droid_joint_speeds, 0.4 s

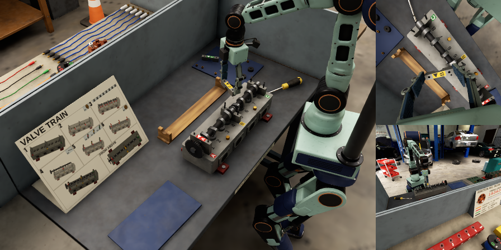R joints 3 1 2 118 0 61 -48, 392 -8 209, 0 0 -100, -73 68 0, 83. Torso joints 355. Base. Camera 159 1109 1140, 24 -65 -72, -94 -34 0

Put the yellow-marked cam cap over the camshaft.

[-0.18, -0.17, 0.17, 0.16, 0.01, 0.01, -0.62, 0.47, 0.000, 0.000, 0.000, 0.000]
